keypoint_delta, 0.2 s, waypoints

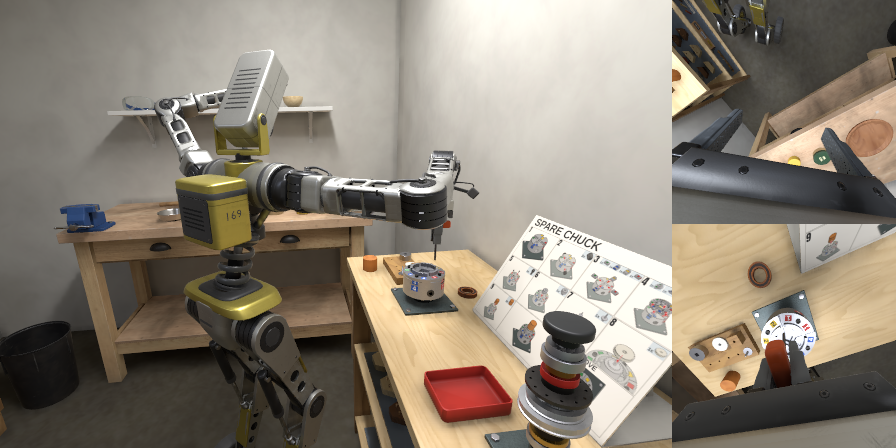R 269 319 915, -3 100 0, -3 0 -100, 15. L -320 98 1385, 0 100 0, -78 0 62, 110. Base. Camera 509, -1 28 96, 100 3 0

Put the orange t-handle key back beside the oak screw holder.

R494496555498500485501500515 L501501501499499499499499499 B500500500
